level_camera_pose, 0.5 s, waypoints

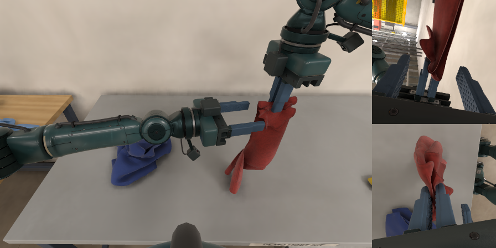R 197 227 323, 0 100 -1, 18 -1 -98, 7. L 143 249 312, 99 -1 17, -17 0 99, 64. Base. Head 0 41. Camera 736, 0 66 75, 100 0 0
R549557331500600499518499402007 L536562328599499517483500599064 B500500500 E500500

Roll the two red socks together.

R538556329500600500518500402005
